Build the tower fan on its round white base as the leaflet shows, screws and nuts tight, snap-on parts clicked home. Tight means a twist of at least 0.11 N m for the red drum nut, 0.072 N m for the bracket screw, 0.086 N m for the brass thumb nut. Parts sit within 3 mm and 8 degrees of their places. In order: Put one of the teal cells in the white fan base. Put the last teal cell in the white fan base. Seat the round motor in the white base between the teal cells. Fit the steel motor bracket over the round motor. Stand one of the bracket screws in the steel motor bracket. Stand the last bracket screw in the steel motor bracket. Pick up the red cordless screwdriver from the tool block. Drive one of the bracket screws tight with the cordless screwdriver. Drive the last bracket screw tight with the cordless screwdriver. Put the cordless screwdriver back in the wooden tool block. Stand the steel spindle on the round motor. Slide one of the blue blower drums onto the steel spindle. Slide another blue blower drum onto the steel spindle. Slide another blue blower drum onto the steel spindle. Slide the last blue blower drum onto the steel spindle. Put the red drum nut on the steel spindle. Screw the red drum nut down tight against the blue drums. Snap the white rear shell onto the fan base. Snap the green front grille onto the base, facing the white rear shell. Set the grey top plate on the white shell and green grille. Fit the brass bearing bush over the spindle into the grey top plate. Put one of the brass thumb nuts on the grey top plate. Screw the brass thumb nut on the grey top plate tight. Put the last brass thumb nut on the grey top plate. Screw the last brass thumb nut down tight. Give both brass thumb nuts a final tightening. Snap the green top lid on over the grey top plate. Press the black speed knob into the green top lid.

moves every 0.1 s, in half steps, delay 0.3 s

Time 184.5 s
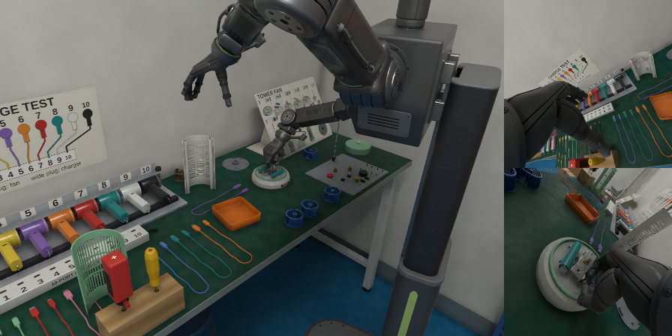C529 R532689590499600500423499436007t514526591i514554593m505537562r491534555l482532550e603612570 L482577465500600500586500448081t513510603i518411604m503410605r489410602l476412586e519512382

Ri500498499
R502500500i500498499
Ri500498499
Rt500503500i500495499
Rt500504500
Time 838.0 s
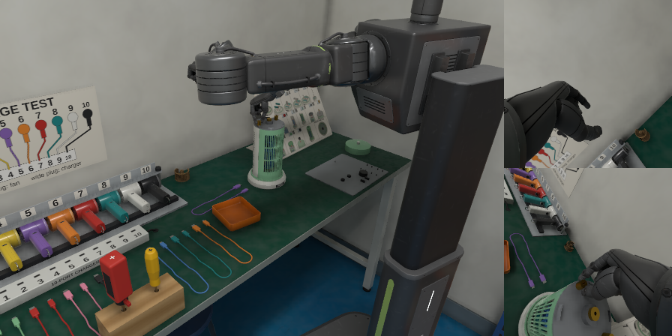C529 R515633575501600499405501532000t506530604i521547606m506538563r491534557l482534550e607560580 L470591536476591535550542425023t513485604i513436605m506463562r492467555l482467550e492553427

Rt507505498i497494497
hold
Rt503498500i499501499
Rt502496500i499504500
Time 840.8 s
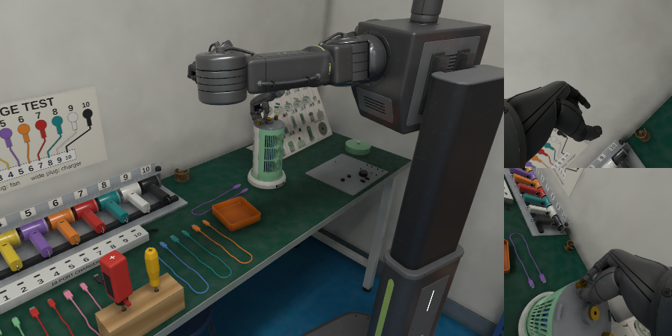C529 R515633576501600499405501532009t514523605i513552606m506538563r491534557l482534550e607560580 L470591536476591535550542425023t513485604i513436605m506463562r492467555l482467550e492553427

Rt493506499i506494499
Rt499507500i500494499
Rt505508499i496493498
Rt506507499i495493498
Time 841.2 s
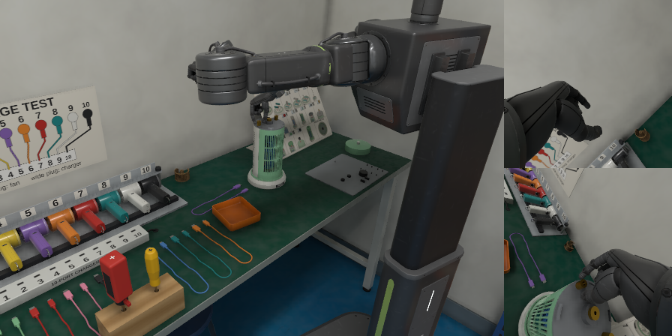C529 R515633576501600499405501532006t503525605i524550606m506538563r491534557l482534550e607560580 L470591536476591535550542425023t513485604i513436605m506463562r492467555l482467550e492553427

Rt506503500i496495499
Rt505502500
Rt506502500i497495498
Rt506502499i496495497
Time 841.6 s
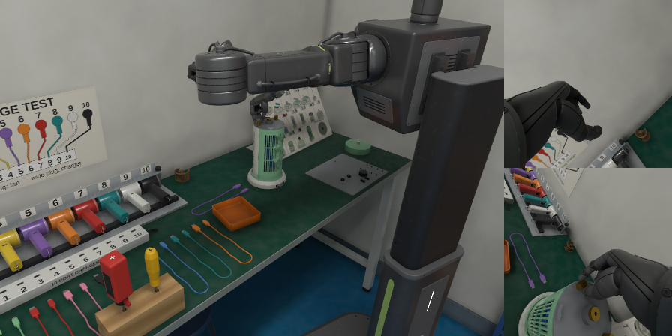C529 R515633575501600499405501532000t504531604i522546606m506538563r491534557l482534550e607560580 L470591536476591535550542425023t513485604i513436605m506463562r492467555l482467550e492553427

Rt507502499
Rt507503499i496495498
Rt508504499i497494498
hold
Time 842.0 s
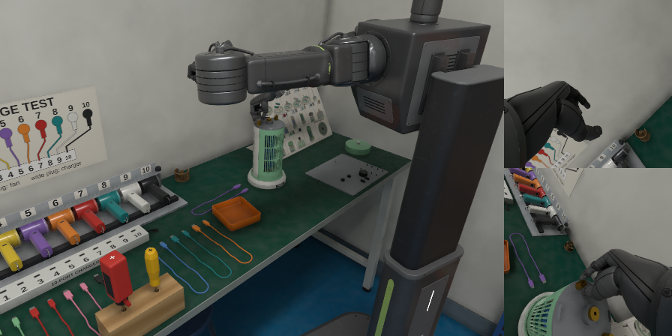C529 R515633576501600499405501532000t507530604i518548606m506538563r491534557l482534550e607560580 L470591536476591535550542425023t513485604i513436605m506463562r492467555l482467550e492553427

Ri499494498
Rt504497500i499501500
Rt503494500i499504500
Rt502494500i500504500
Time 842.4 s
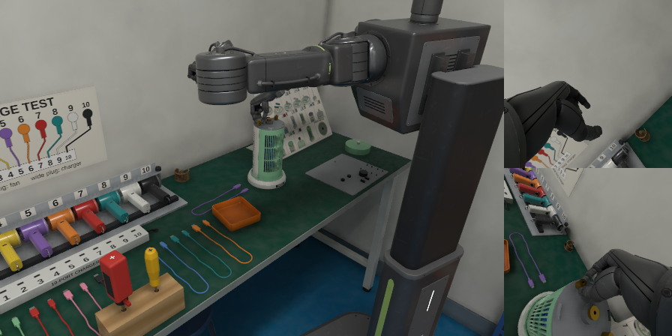C529 R515633576501600500405501532003t511528605i514549606m506538563r491534557l482534550e607560580 L470591536476591535550542425023t513485604i513436605m506463562r492467555l482467550e492553427

Rt496497500i503503500
Rt491501500i508500500
Rt488504500i510496500
Rt492506500i508494500
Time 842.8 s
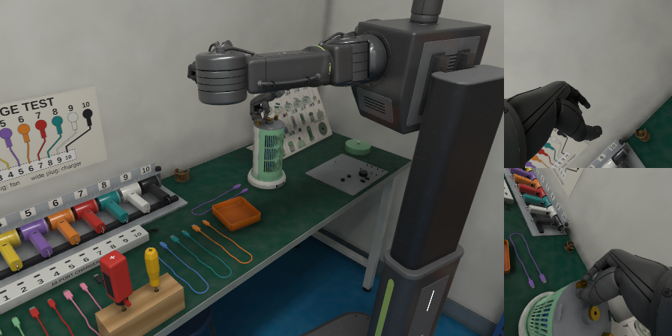C529 R515633575501600499405501532010t513522605i513552606m506538563r491534557l482534550e607560580 L470591536476591535550542425023t513485604i513436605m506463562r492467555l482467550e492553427

Rt498507499i503494499
Rt504508499i498493498
Rt506508499i495492498
Rt506504500i496494499
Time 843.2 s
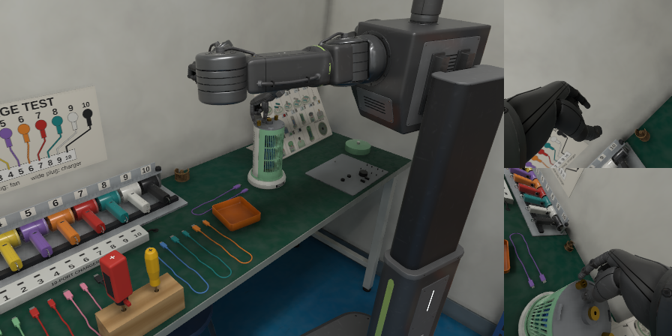C529 R515633576501600499405501532004t502526605i524549606m506538563r491534557l482534550e607560580 L470591536476591535550542425023t513485604i513436605m506463562r492467555l482467550e492553427

Ri496495499
Rt505502500
Rt506502499i496495498
Rt507502499i496495498
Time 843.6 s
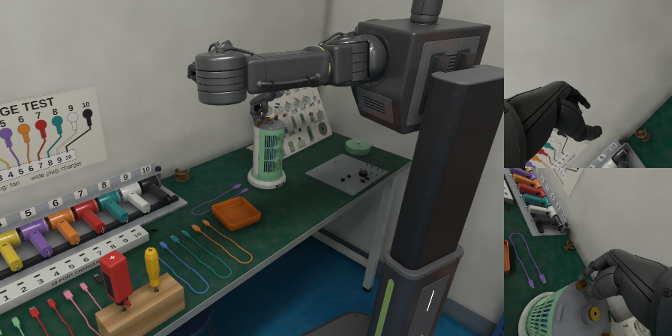C529 R515633576501600499405501532000t505531604i522546606m506538563r491534557l482534550e607560580 L470591536476591535550542425023t513485604i513436605m506463562r492467555l482467550e492553427

Rt507503499i496495498
Rt507504499i496495498
Rt507505498
hold
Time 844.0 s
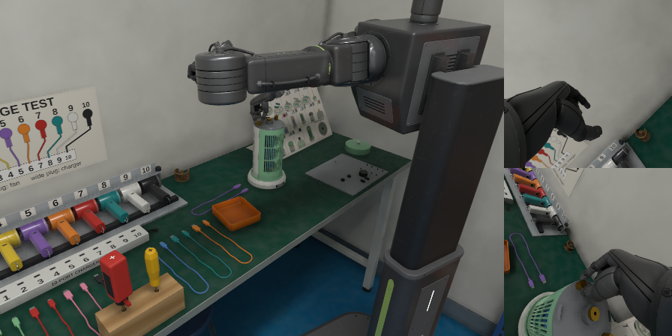C529 R515633576501600499405501532001t507529604i518548606m506538563r491534557l482534550e607560580 L470591536476591535550542425023t513485604i513436605m506463562r492467555l482467550e492553427

Rt503498500i498500499
Rt503496500i499503499
Rt502495500i499504499
Rt499496500i502504500
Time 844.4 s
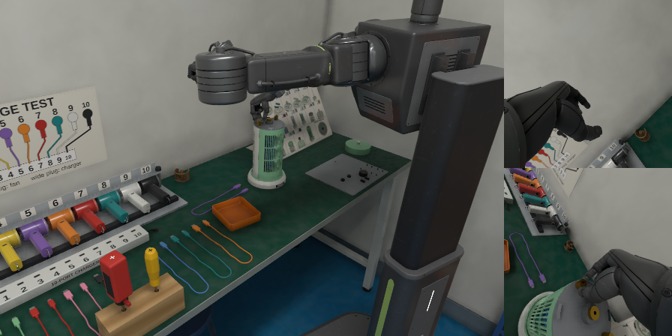C529 R515633576501600499405501532003t512527604i514549606m506538563r491534557l482534550e607560580 L470591536476591535550542425023t513485604i513436605m506463562r492467555l482467550e492553427

Rt493499500i506501500
Rt489503500i510497500
Rt489506500i509495500
Rt495506500i505494500
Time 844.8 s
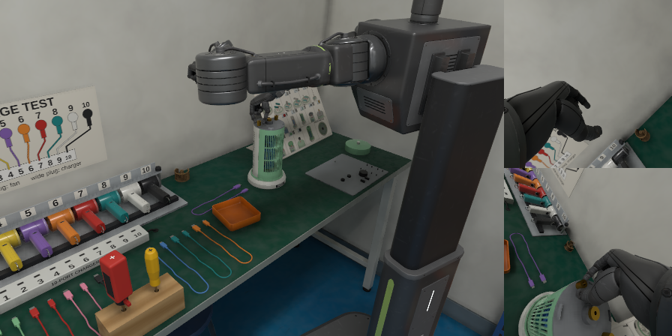C529 R515633575501600499405501532011t513522604i514553606m506538563r491534557l482534550e607560580 L470591536476591535550542425023t513485604i513436605m506463562r492467555l482467550e492553427

Rt501507500i499493500
Rt506508500i496492499
Rt506507499i495493498
Rt505503500i496495498
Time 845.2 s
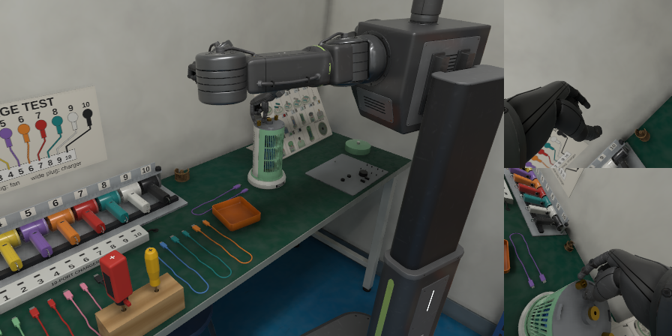C529 R515633576501600499405501532002t502528605i524548606m506538563r491534557l482534550e607560580 L470591536476591535550542425023t513485604i513436605m506463562r492467555l482467550e492553427

Rt505502499
Rt506502499i497495498
Rt506502499i496495498
Rt507503499i496495498
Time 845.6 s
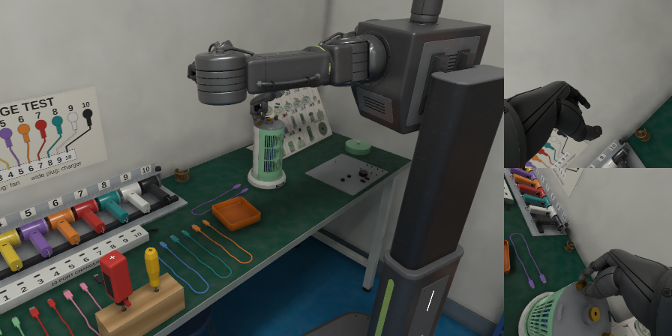C529 R515633575501600499405501532000t505531605i521546606m506538563r491534557l482534550e607560580 L470591536476591535550542425023t513485604i513436605m506463562r492467555l482467550e492553427

Rt507504499i496495498
Rt507505498i497494497
hold
Rt505506498i499494498
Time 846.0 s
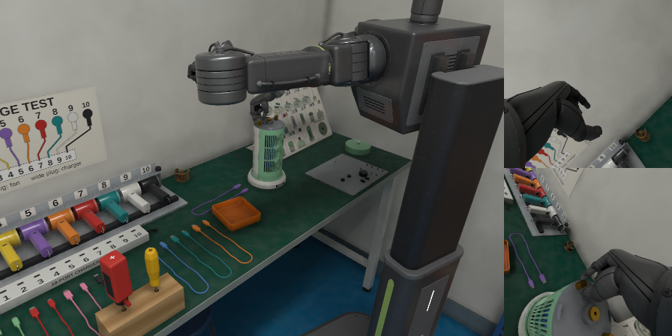C529 R515633576501600499405501532002t508528605i517548606m506538563r491534557l482534550e607560580 L470591536476591535550542425023t513485604i513436605m506463562r492467555l482467550e492553427

Rt502497500i498502500
Rt502494500i499505500
Rt500495500
Rt496498500i505502500
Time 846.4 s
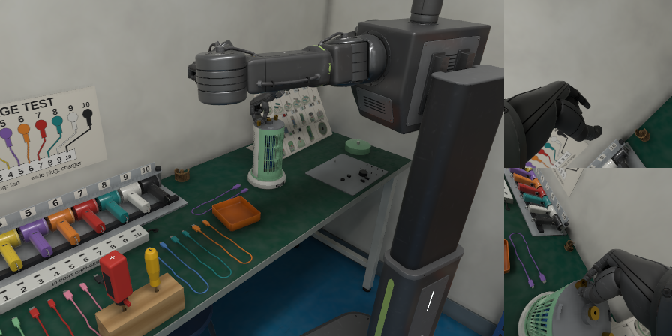C529 R515633576501600499405501532004t512527604i514549606m506538563r491534557l482534550e607560580 L470591536476591535550542425023t513485604i513436605m506463562r492467555l482467550e492553427

Rt491502500i509498500
Rt489505500i511495500
Rt492506500i507494500
R504500498t498506500i501494499
